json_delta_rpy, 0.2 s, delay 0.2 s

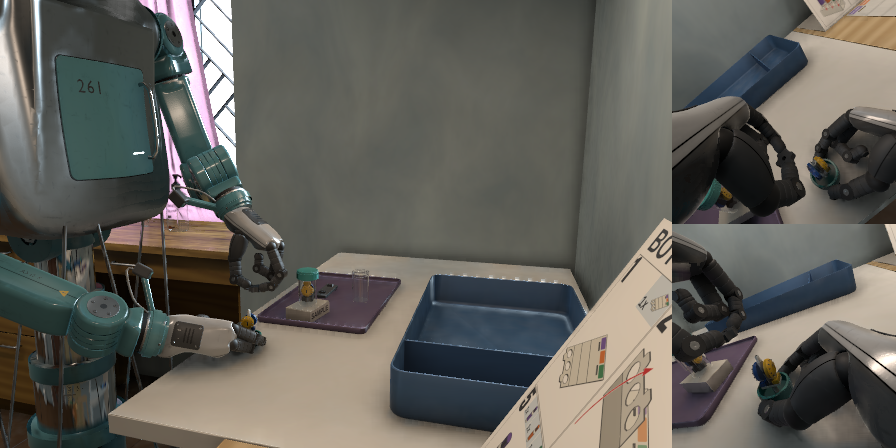R 385 -33 10, 19 89 -41, 98 -20 2, 21, tips 16 21 124, 15 69 125, 7 44 67. L 389 -7 78, -1 -14 -99, -100 9 0, 7, tips 18 -31 107, 18 -62 108, 6 -45 63. Base. Camera 754 -732 326, -30 94 -17, 95 30 0

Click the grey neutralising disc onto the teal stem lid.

{"right": {"grip": 0.06}, "left": {"position": {"x": 0.0, "y": -0.1, "z": -1.0}, "grip": 0.00, "thumb": {"thumb_x": -1.0, "thumb_y": 8.0, "thumb_z": 4.0}, "index": {"index_x": -2.1, "index_y": -7.0, "index_z": 4.1}, "middle": {"middle_x": 0.0, "middle_y": -1.2, "middle_z": -1.1}}}
